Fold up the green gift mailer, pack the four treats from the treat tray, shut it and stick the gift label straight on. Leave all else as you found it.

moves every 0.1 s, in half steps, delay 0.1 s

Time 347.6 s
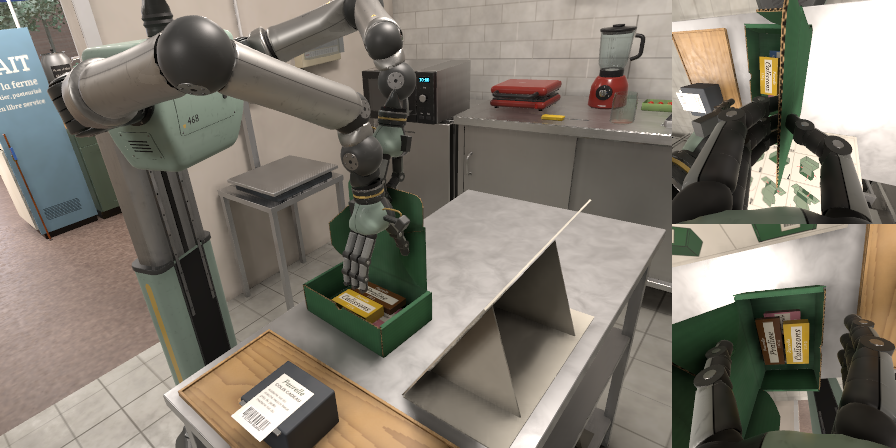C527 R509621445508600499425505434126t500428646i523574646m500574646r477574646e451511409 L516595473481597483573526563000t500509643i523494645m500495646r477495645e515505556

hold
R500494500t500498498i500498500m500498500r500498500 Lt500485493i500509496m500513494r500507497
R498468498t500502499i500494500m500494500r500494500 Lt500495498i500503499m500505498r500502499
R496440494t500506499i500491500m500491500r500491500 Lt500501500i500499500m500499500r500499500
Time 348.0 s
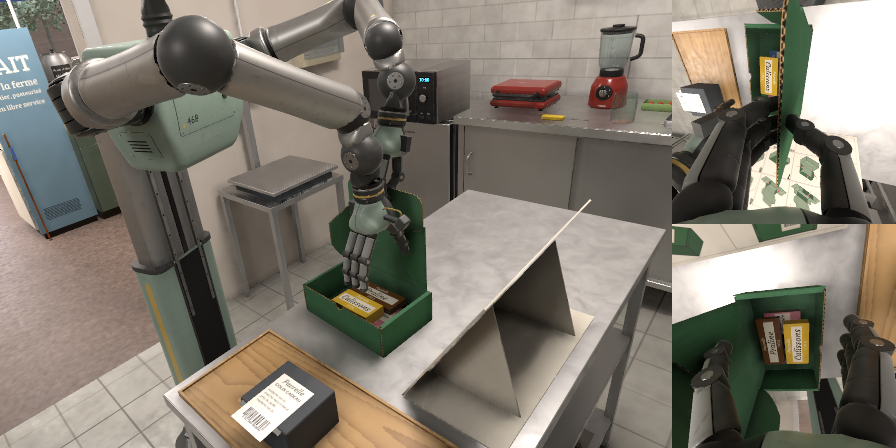C527 R509620445507600499425505434126t500428646i523573647m500572647r477573647e451511409 L516595473481597483573526563000t500509644i523494646m500495646r477495645e515505556

R492424486t500508499i500490500m500490500r500490500
R488418482500500498500t500509499i500490500m500490500r500490500 L496500500t500501500i500499500r500499500
R480420492504500498500t500507499i500490500m500490500r500490500 L496470500t500501500m500500499r500499500
R474426508510500496500t500506500i500489500m500489500r500489500 L500440504t500503500i500497500m500497500r500497500
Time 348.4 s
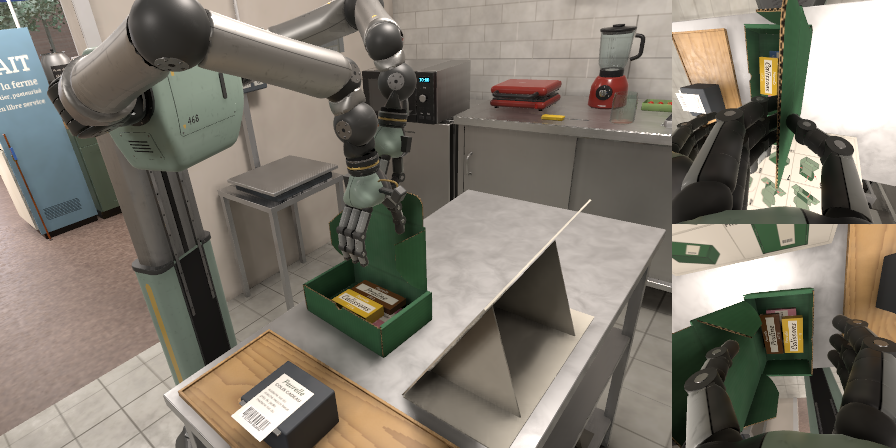C527 R508604442509600499425506434105t500438645i523560647m500560647r477560647e445502406 L516595473481597483573526563001t500512644i523492646m500493647r477493646e515505556

R470428516512500496500t500506500i500489500m500489500r500489500 L514434516496500506500t500508500i500492500m500491500r500492500
R468430520514498496500t500507500i500488500m500488500r500488500e458472476 L530448532490500512500t500512501i500489501m500485500r500488501
R476438526514498496500t500508500i500488500m500488500r500488500e464476482 L552472550484500518500t500514501i500487501m500485500r500486501
R482450534512500494500t500508500i500488500m500488500r500488500 L569498561480500524500t500514501i500487501m500486500r500486501
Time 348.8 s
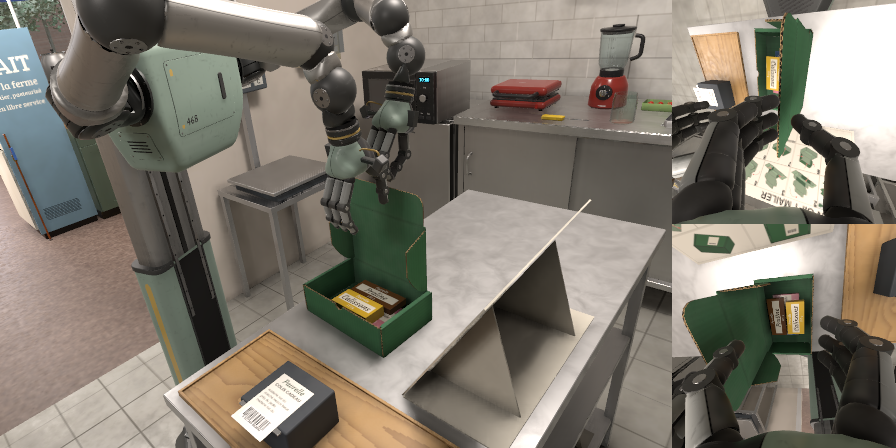C527 R502589445513599509426515435085t500444645i523547647m500547647r477547647e436495400 L520582477475594478571533562019t500519644i523484646m500483647r477484646e514501562

R490464542508500494500t500509500i500488500m500488500r500488500 L567534559478500526500t500513500i500487500m500488500r500487500
R494476546508500494500t500509500i500488500m500488500r500488500 L556564552476500526500t500513500i500487500m500489500r500487500
R494480548508500494500t500510500i500488500m500488500r500488500 L548582546478500526500t500513500i500488500m500488500r500488500
R498484546506500494500t500510500i500488500m500488500r500488500 L540584538480500522500t500513500i500488500m500488500r500488500e512560500
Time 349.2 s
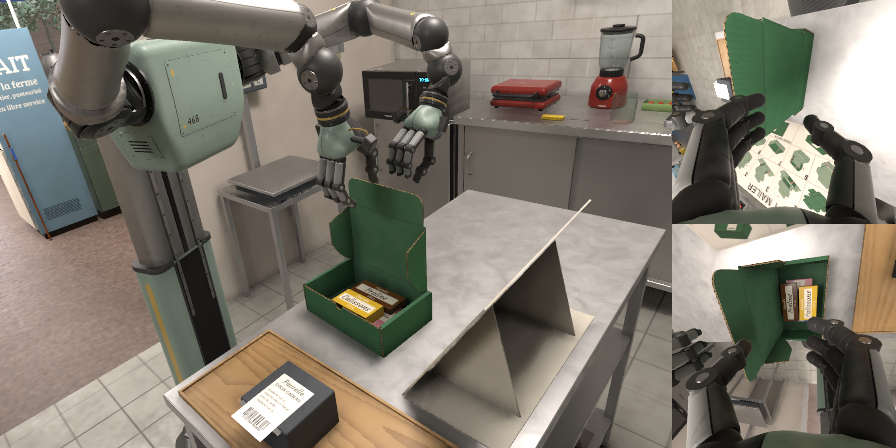C527 R500582454517597515427523436062t500453645i523533647m500533647r477533647e431493398 L534591489458583463563556554048t500534645i523469647m500469647r477469647e517510574

R514490544t500510500i500489500m500489500r500489500 L518590520486500516500t500513500i500488500m500488500r500488500
R532500542t500511500i500495500m500495500r500495500 L496596502490500510500t500513500i500488500m500488500r500488500
R542504540t500511500i500496500m500496500r500496500 L488600492492498506500t500513500i500488500m500488500r500488500
R544504540t500512500 L488602492494498506500t500513500i500488500m500488500r500488500
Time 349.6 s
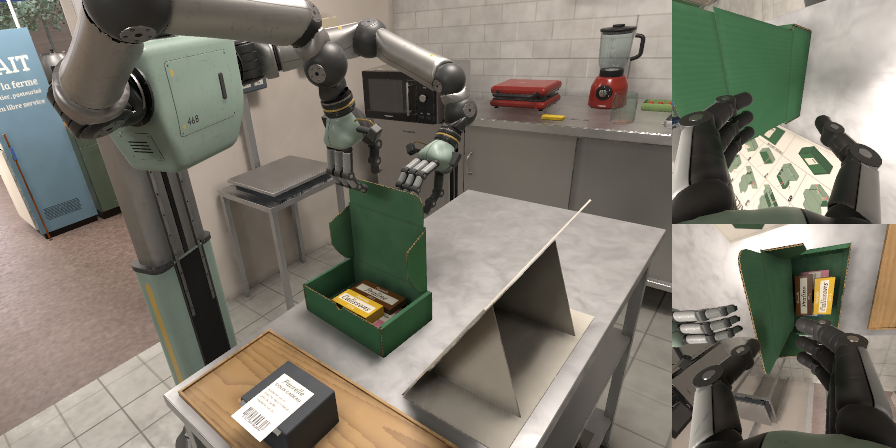C527 R506581465519597517427525436038t500466645i523522647m500522647r477522647e439493404 L537614491448573455555569547080t500550645i523453647m500453647r477453647e519528572

R542502540t500512500i500498500r500498500 L488602492494500506500t500513500i500488500m500488500r500488500
R538502536t500508498i500495499m500495499r500495499 L486594490494500506500t500514500i500488500m500488500r500488500
R520502522t500502500i500499500m500499500r500499500 L490556494t500512500i500488500m500488500r500488500
R504500508t500503500 L492518498498498500500t500511500i500488499m500489499r500488499
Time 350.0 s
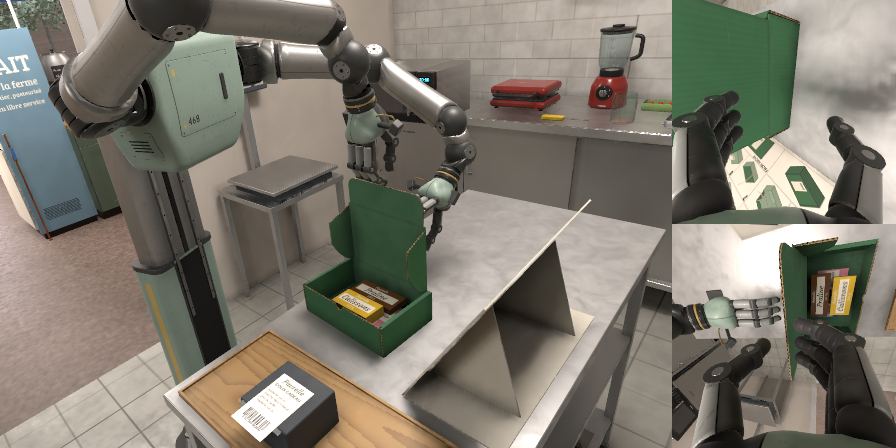C527 R515582472519597517427525436025t500476645i523519646m500518646r477519646e446494412 L536633490444568453552573545110t500565645i523438647m500438647r477438647e519541566

Rm500502500 Lt500511499i500490499m500491500r500488499
L494496500i500492499m500492499
Li500495500m500495500r500495500
R498498498 Lm500497500
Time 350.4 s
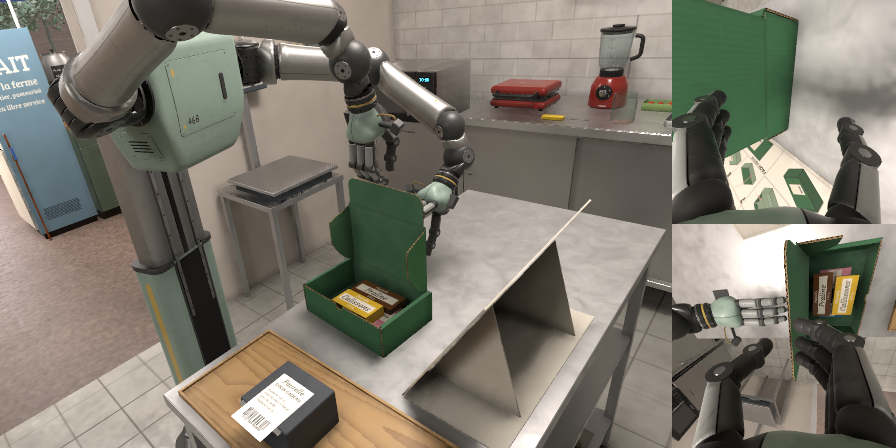C527 R515582472519597517427526436025t500478645i523519647m500520646r477519647e446494412 L535633490445568452552573545126t500575645i523427646m500427646r477426646e519542567

R498498496
hold
hold
hold
R498514498
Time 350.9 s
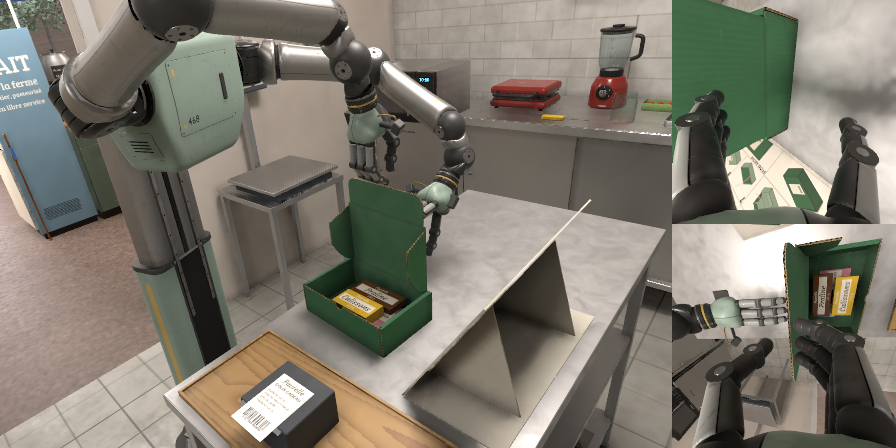C527 R515582472519597517427526436025t500478645i523519647m500520646r477519647e446494412 L535633490445568452552573545126t500576644i523426647m500426647r477426646e519542567

R500532496500498500500e508514500
R500540494
R500538494500498498500
R498538496
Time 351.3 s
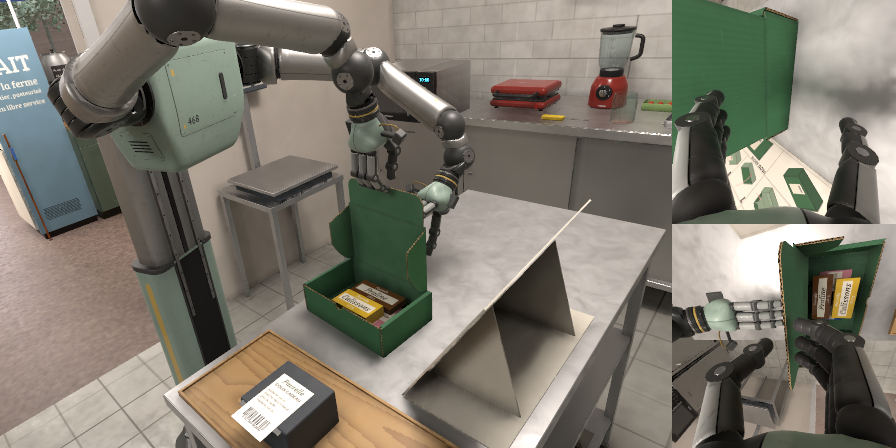C527 R515588471519597517428526436025t500478645i523519647m500520646r477519647e447497412 L535633490445568452552573545126t500576644i523426647m500426647r477426646e519542567

R498534496500498500500
R498522498
hold
hold
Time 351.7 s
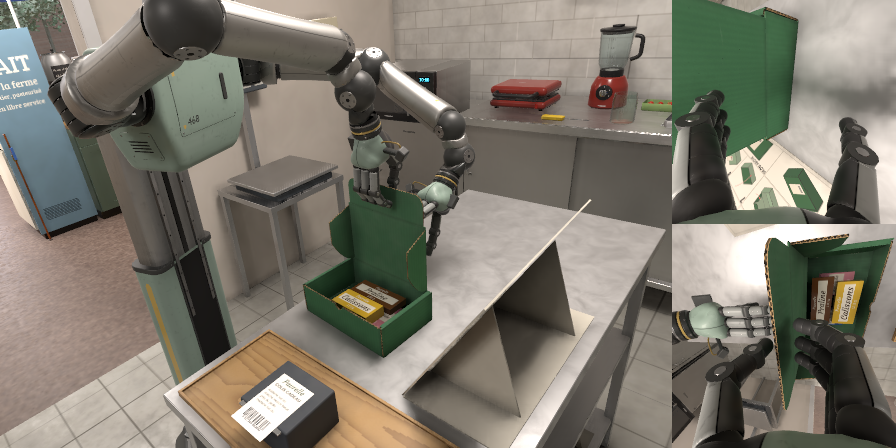C527 R516594470519597517429526435025t500478645i523519647m500520646r477519647e449500411 L535633490445568452552573545126t500576644i523426647m500426647r477426646e519541567

hold
hold
hold
R496498500
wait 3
Rt500504500i500496500m500497500r500496500
Rt500506500i500495500m500495500r500495500
Ri500495500r500495500
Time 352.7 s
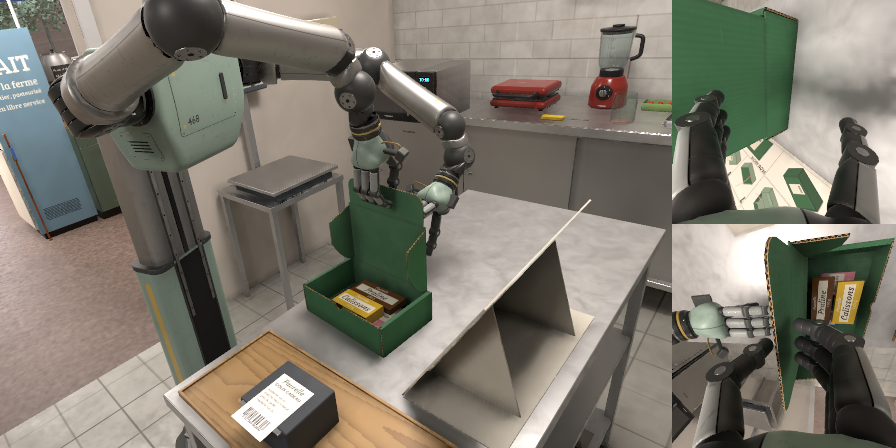C527 R516594471519597517429526435022t500479645i523518647m500519646r477518647e449500411 L535633490445568452552573545126t500576644i523426647m500426647r477426646e519541567

Rt500506500i500495500m500495500r500495500
Rt500506500i500495500m500495500r500495500
Rt500506500i500495500m500495500r500495500
Rt500506500i500495500m500495500r500495500
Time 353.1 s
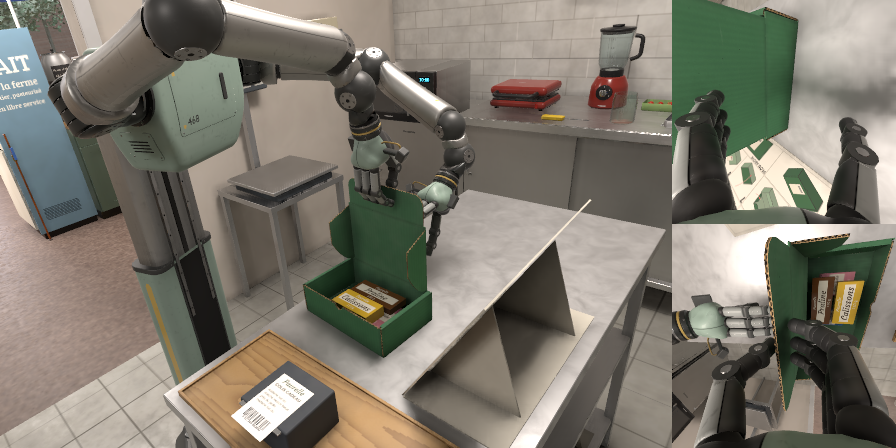C527 R516594471519597517429526435009t500486645i523512647m500513647r477512647e449500411 L535633490445568452552573545126t500576644i523426647m500426647r477426646e519541567

Rt500506500i500495500m500495500r500495500
Rt500506500i500494500m500495500r500494500
Rt500500499i500499499m500495500r500499499
Rt500506497i500496498m500498499r500497498
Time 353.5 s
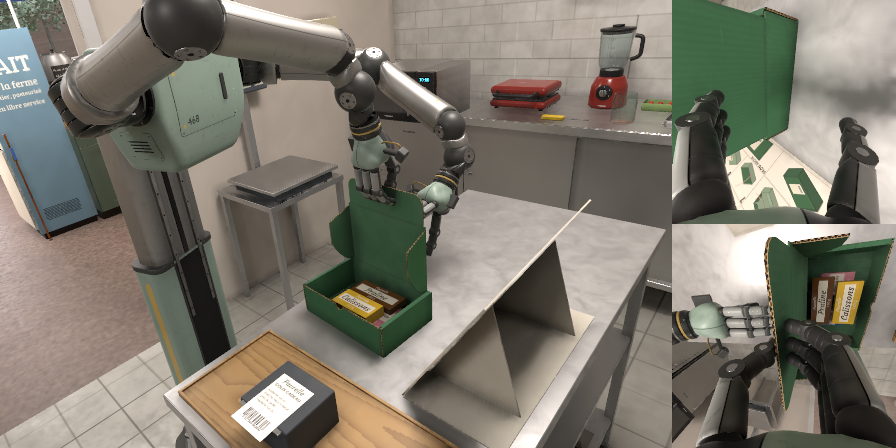C527 R516594471519597517429526435001t500489646i523508648m500508647r477508648e449500411 L535633490445568452552573545126t500576644i523426647m500426647r477426646e519541567

Rt500516492i500492496m500494497r500492496
Rt500525486i500487494m500490494r500488494
Rt500527485i500486494m500487494r500486494
hold
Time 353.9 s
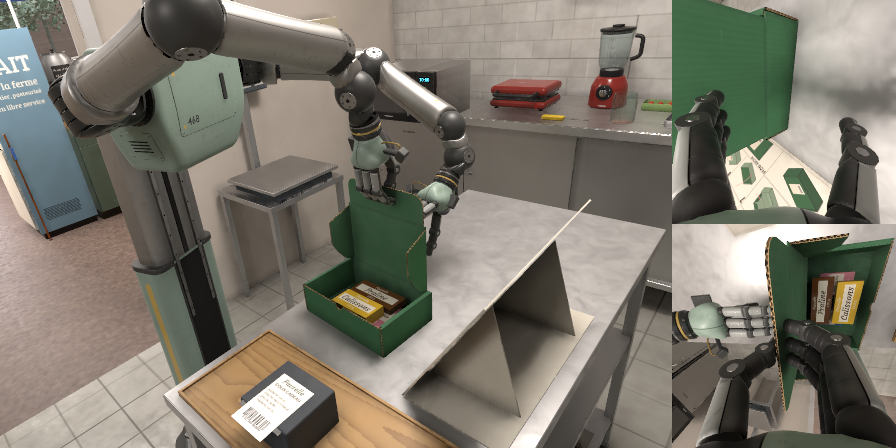C527 R516594471519597517429525435000t500492645i523508647m500508646r477507646e449500411 L535633490445568452552573545126t500576644i523426647m500426647r477426646e519542567

Rt500525485
Ri500485493
Rm500487494
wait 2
R492498496512500486500
R488500490522500476500
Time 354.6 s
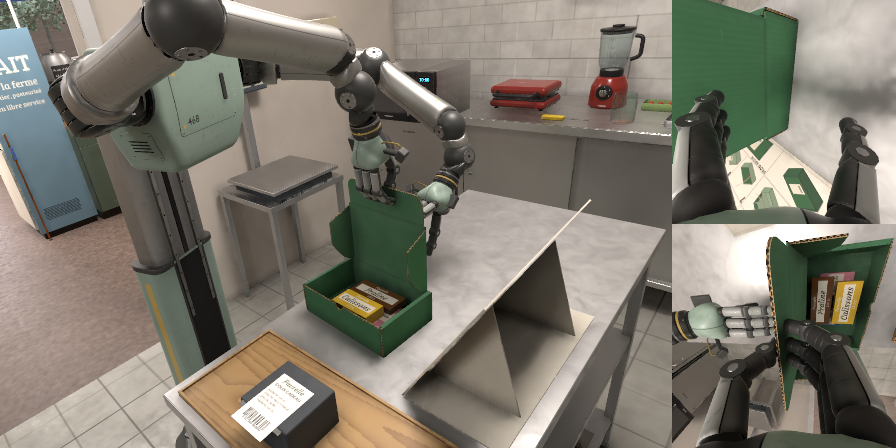C527 R516595471522596520430530435000t500492645i523508646m500508646r477507646e447501408 L536633490445568452552573545126t500576644i523426647m500426647r477426646e519541567

R484500484528500472500
R484500486528500470500
R486502488528500470500
R488504492526500470500
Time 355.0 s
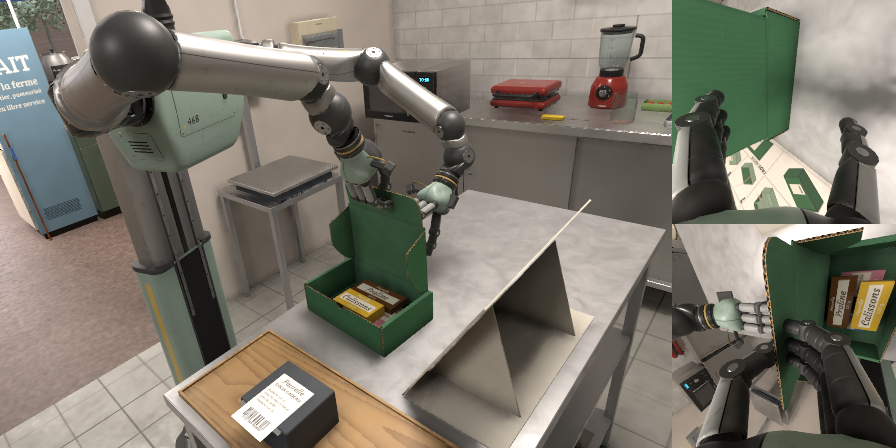C527 R513595468541583538439556444000t500491645i523508646m500508646r477507646e433511391 L535633489445569452552573545126t500576644i523426647m500426647r477426646e519541567

R488504492526500470500
R488506492528500470500e434564453
R486508490528500470500
R486510488528500470500
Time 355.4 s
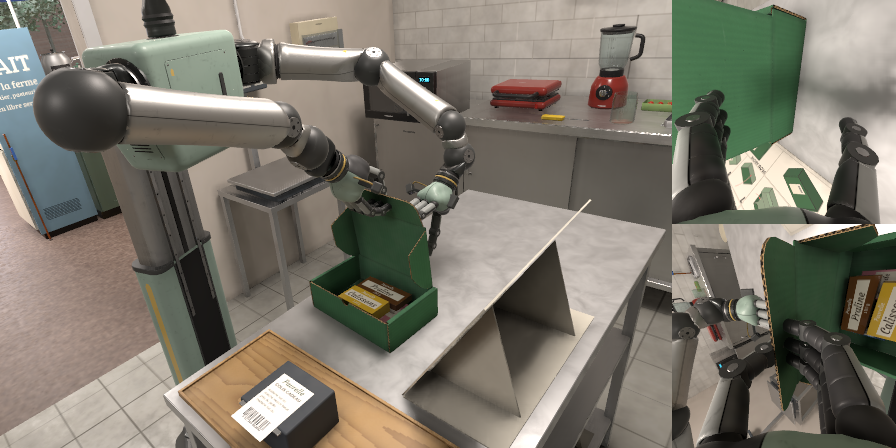C527 R512596467557564551453576456000t500491645i523508646m500508646r477507646e419524381 L535633490445568452552573545126t500576644i523426647m500426647r477426646e519541567

R484512488528500470500
R486512490528500470500
R488512492528500470500
R490514492528500470500
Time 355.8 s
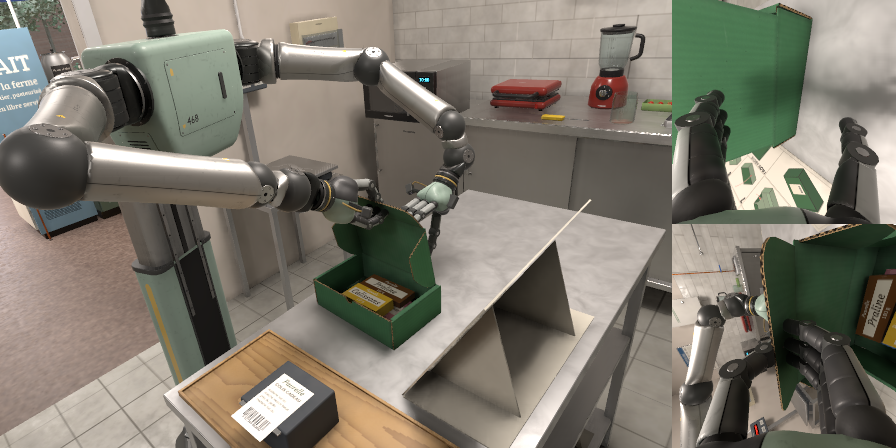C527 R509598465566544561468590470000t500491645i523508646m500508646r477507646e409535377 L535633489445569452552573545126t500576644i523426647m500426647r477426646e519541566

R490514494530500468500
R492514496530500468500i500486494
R492516496528500468500
R492516496526500470500
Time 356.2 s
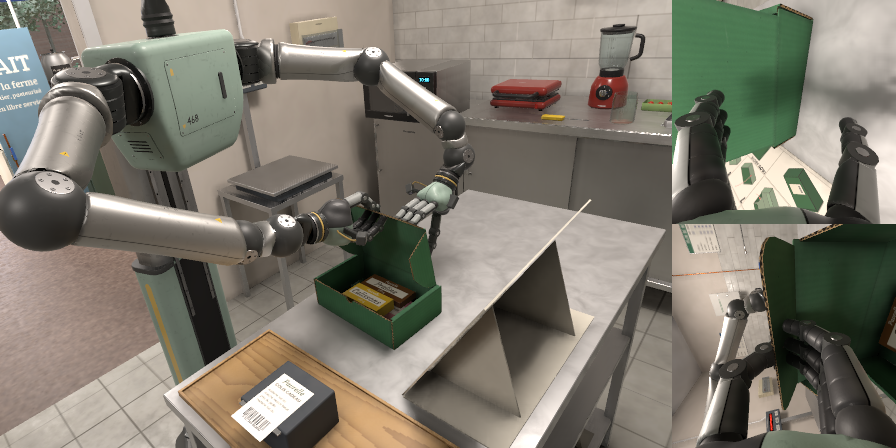C527 R508602463573512567491599492000t500491645i523508646m500507646r477507646e402552378 L535633489445569452552573545126t500576644i523426647m500426647r477426646e519541566

R492518498524500474500
R492522498520500478500
R494526500514500486500
R496532500506500494500e516532518
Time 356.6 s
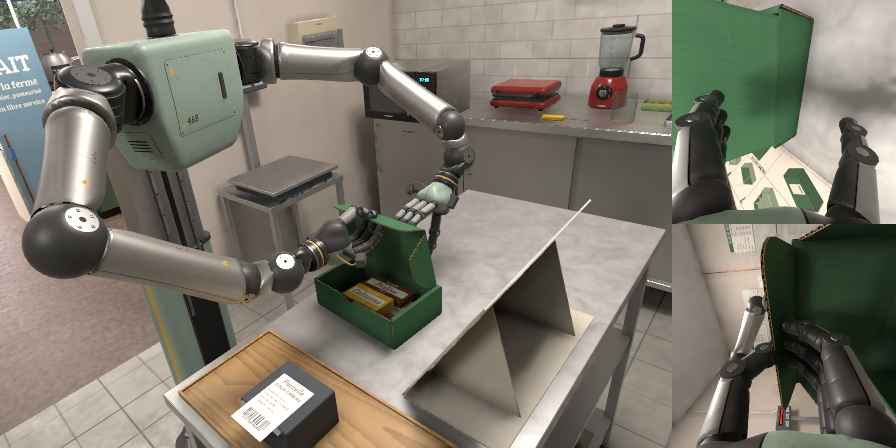C527 R507605462573493568505600505000t500491645i523507646m500507646r477507646e403561381 L535633489445569452552573545126t500576644i523426647m500426647r477426646e519541566

R500538504
R504538508
R504526508
hold
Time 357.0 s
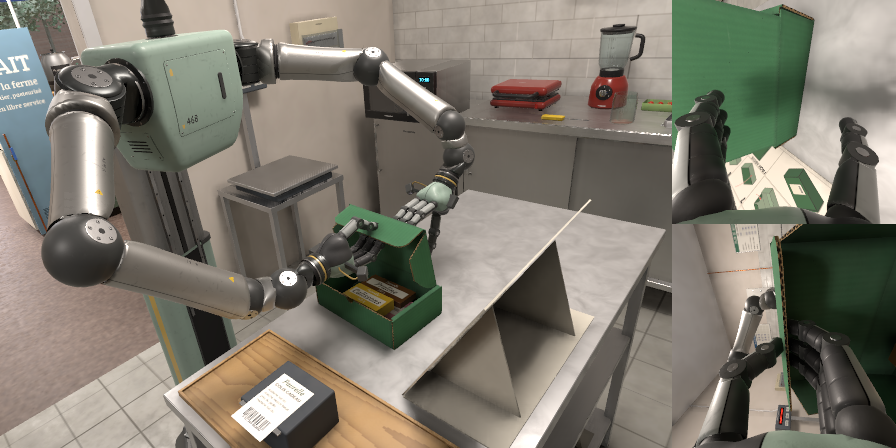C527 R507612463573490567508600506000t500493644i523507647m500507646r477507647e405567384 L535633489445569452552573545126t500576644i523426647m500426647r477426646e519542566

hold
hold
R496500500t500512494i500493497m500493497r500493497 L496498500
R494496498t500499500i500499500m500499500r500499500 L496498496
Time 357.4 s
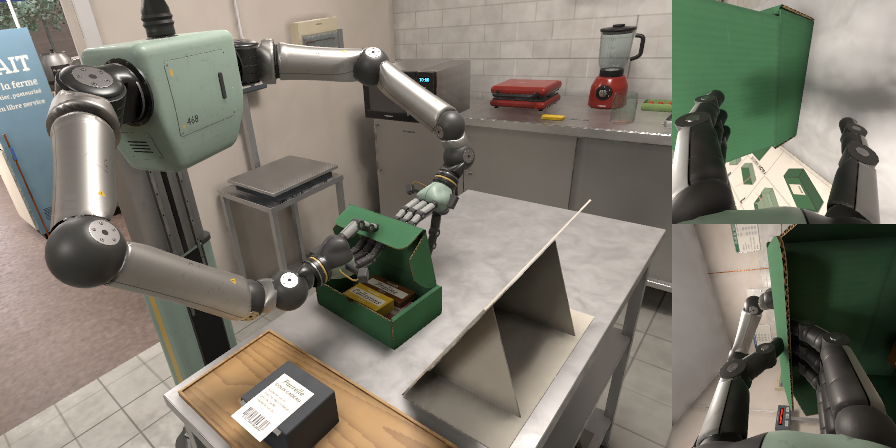C527 R507612463573490567508599507000t500493644i523507647m500507646r477507647e405568385 L535633489445569452552573545126t500576644i523426647m500426647r477426646e519542566

R492494496i500501500m500501500r500501500 L494498496
R488492494 L492498496
R480486486t500501500i500502500m500502500r500502500 L492498496
R470484476t500501499i500502500m500502500r500502500 L492498496
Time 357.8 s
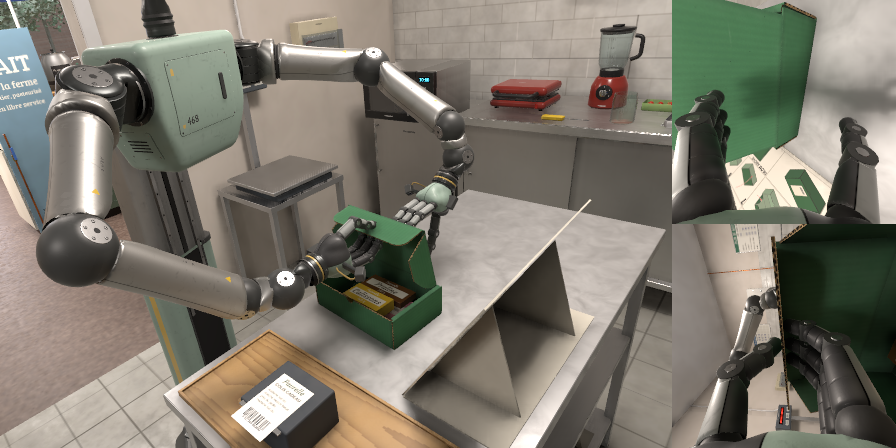C527 R505610461573490567507600506002t500489645i523509647m500508646r477508647e402565383 L534633488445568452552573545126t500576644i523426647m500426647r477426646e519542566

R456494462496500504500t500497499i500505500m500505500r500505500 L492498496
R442508448492500508500t500492499i500508500m500508500r500508500 L492498496
R434518443492502510500t500490499i500508500m500508500r500508500 L492498496500498500500
R434522443492508510500t500493500e442468482 L492498496
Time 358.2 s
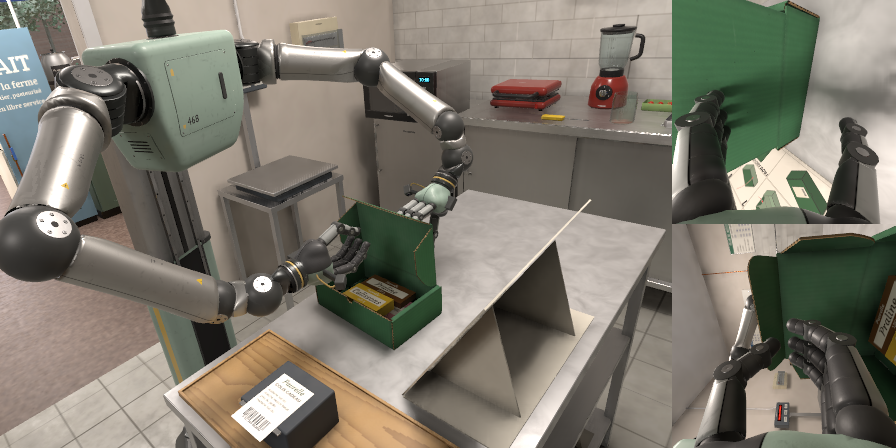C527 R494611450574497567502600502014t500483644i523515647m500515646r477515647e390559378 L533633487445568452551573545126t500576644i523426647m500426647r477426647e519542567

R446528458494520508500t500497500 L492500496
R462530472496530506500 L494500496
R466536480498536506500 L494498496
R468536480498538506500 L494498496
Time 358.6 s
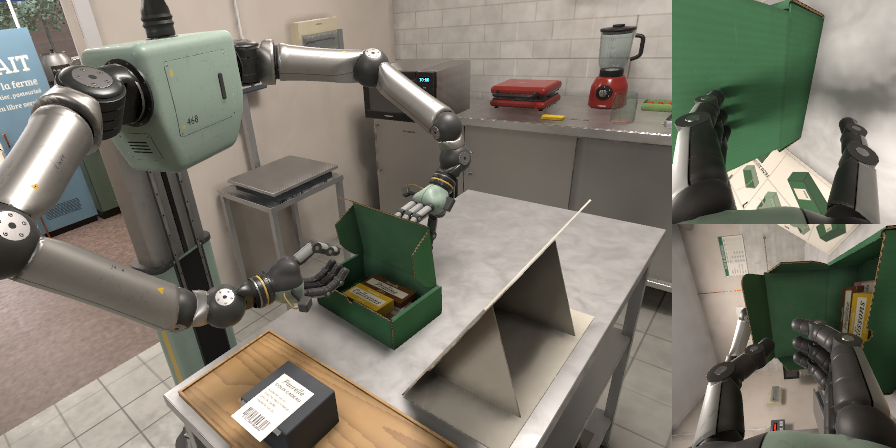C527 R484618442586504551496600499020t500480644i523518647m500518647r477518647e381558377 L532633486445568451551573545126t500576644i523426647m500426647r477426647e519542567

R468534480496536508500 L492500496
R466534478496536508500 L492500496
R466534480498538506500 L492498496
R470538482498536506500 L492498496500498500500
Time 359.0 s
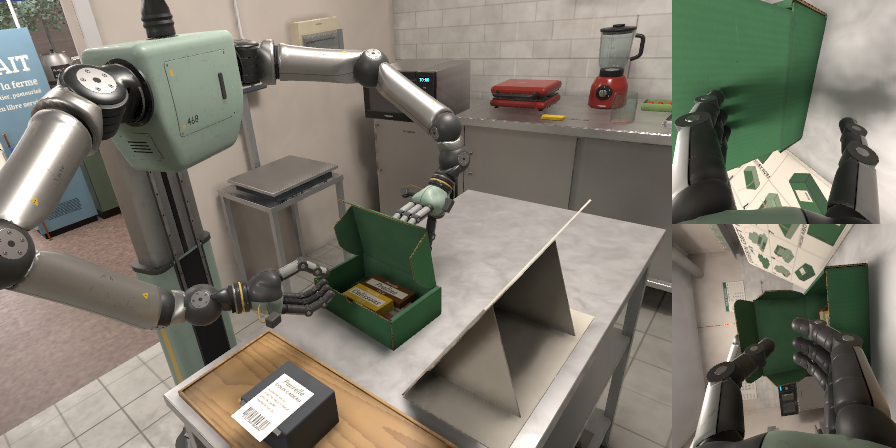C527 R478626437596510525490600498020t500480644i523518647m500518647r477518647e376565380 L531633485445568451551573545126t500576644i523426647m500426647r477426647e519543566

R482554490498526504500e516552524 L492500496
R494572500498516502500e530562532 L494500498
R506586510e536568540 L494500496
R512584514500504500500e534564542 L494498496
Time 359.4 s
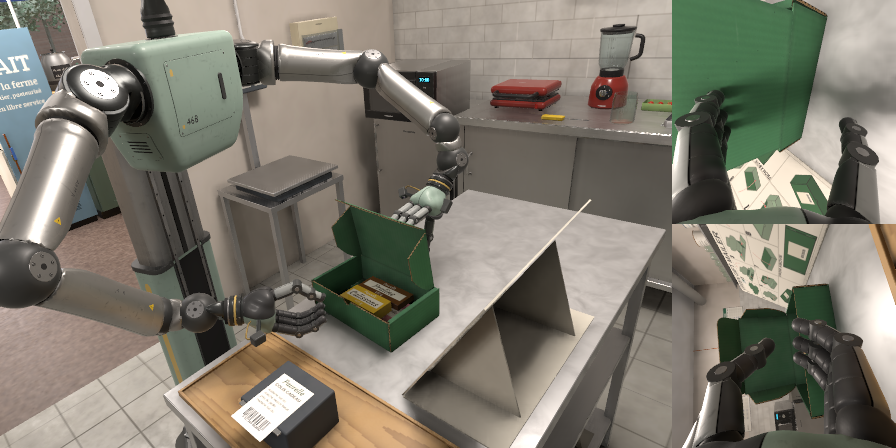C527 R476638435599512512488599498020t500480644i523518647m500518647r477518647e379573384 L530633484446568451551573545126t500576644i523426647m500426647r477426647e518543567

R518562520 L492498494
R520534522 L492498496
R514514516 L494498498
hold
